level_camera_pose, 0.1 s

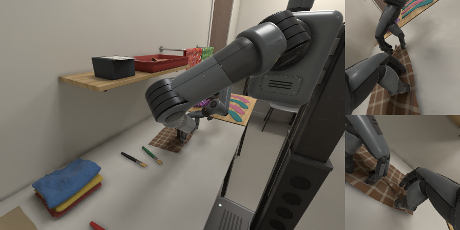R 120 498 862, -22 97 10, -87 -24 42, 38, tips 17 19 124, 26 74 125, 6 74 125, -15 75 121. L 71 519 750, 0 100 1, -21 1 -98, 34, tips 17 -22 124, 26 -72 125, 6 -72 124, -15 -73 121. Base. Camera 1317, 1 43 90, 100 -2 0
R530624466478597510413476542038t500500500i500500500m500500500r500500500 L518630437500600501479501402034t500500500i500500500m500500500r500500500 B500500500

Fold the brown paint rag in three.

R529625466479597509412477542039
